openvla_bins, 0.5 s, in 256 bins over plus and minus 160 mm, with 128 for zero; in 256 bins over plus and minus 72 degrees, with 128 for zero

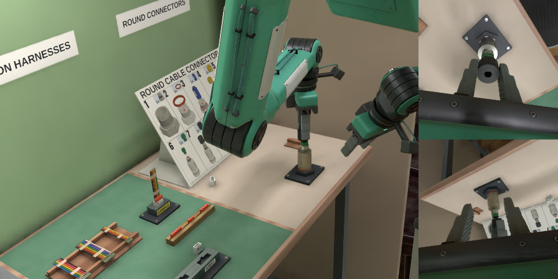R 331 16 1144, -22 53 82, -85 32 -43, 45. L 241 -20 1288, 10 88 46, 5 46 -89, 29. Base. Camera 1528, -9 -88 -46

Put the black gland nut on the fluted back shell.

128 128 128 128 128 128 103 129 129 128 123 77 101 48 128 128 128
